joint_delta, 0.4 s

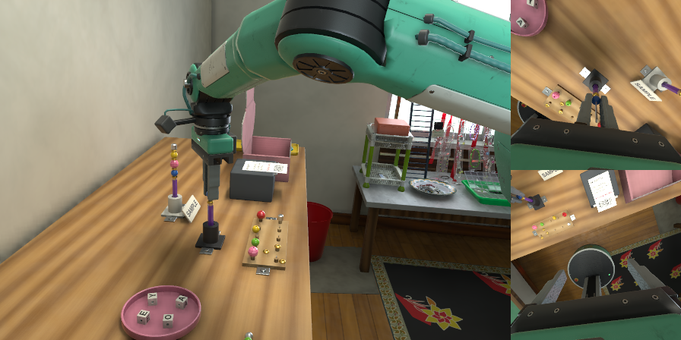R joints 124 39 -93 110 -59 98 -108, 480 -140 351, 0 0 -100, 0 -100 0, 110. L joints 108 18 -119 78 113 -72 92, 685 96 113, 0 -1 -100, 65 -76 0, 14. Torso joints 520. Base. Camera 413 770 414, 25 -91 -33, -96 -28 5

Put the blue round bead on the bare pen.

L496501499502496505501495 B500500500
